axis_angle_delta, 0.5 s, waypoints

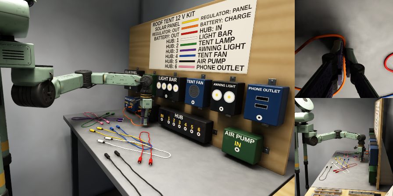R 771 32 31, 0 0 -100, -35 -94 0, 3. Base. Camera 182 -804 350, 57 80 -16, 82 -58 5

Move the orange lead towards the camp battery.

position: 0.2 -0.1 -1.0; rotation: -0.26 0.23 0.94 0.2; gripper: 1.9
